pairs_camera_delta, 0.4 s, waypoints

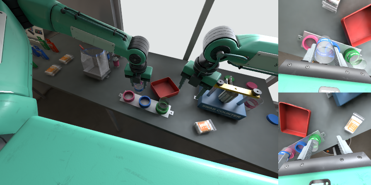R 212 -7 459, 0 58 82, 75 53 -38, 68. L -1 -39 547, 2 49 87, 97 20 -13, 49. Base. Camera 539, 0 -58 -81

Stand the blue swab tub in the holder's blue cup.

R: position x=+79 y=-18 z=-22 rotation rx=+0.0 ry=+10.3 rz=+14.4 | L: position x=+28 y=+44 z=-26 rotation rx=+3.2 ry=+0.7 rz=-0.5 grip=-3 | base forward=+0 left=+0 turn_left=+0.0
